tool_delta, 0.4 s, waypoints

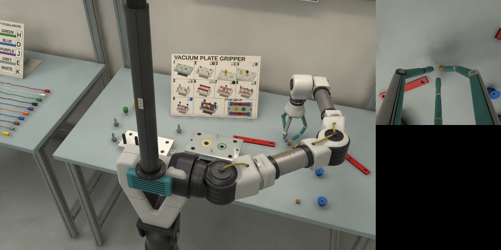R 422 1203 1194, -1 100 -1, 38 0 -93, 29, tips 0 -21 200, 18 11 199, -18 10 199. Base. Camera 1246, -2 68 73, 100 2 0

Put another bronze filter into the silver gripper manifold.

R504504504500501500501t500500500i500500500m500500500 B500500500
